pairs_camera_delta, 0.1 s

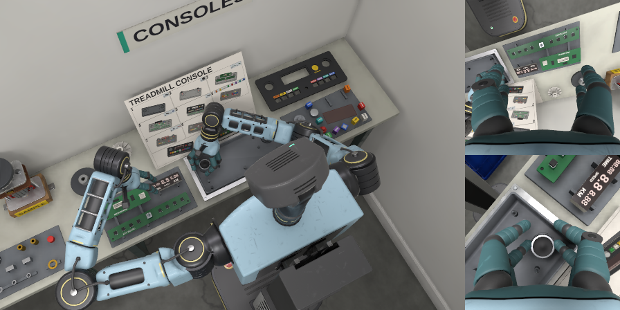R -106 43 1491, -20 77 60, -92 -36 16, 33, tips 19 -25 131, 19 24 131, -19 26 131, -19 -25 131. L -294 101 1234, 0 38 92, -98 18 -7, 112, tips 19 66 131, 19 -66 131, -19 -66 131, -19 66 131. Base. Camera 1435, 0 -38 -92

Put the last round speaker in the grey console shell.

R: position x=+0 y=+0 z=+0 grip=+1 thumb thumb_x=+0 thumb_y=+0 thumb_z=+0 index index_x=+0 index_y=+0 index_z=+0 middle middle_x=+0 middle_y=-9 middle_z=-2 ring ring_x=+0 ring_y=+8 ring_z=-2 | L: position x=+0 y=+0 z=+0 | base forward=+0 left=+0 turn_left=+0.0
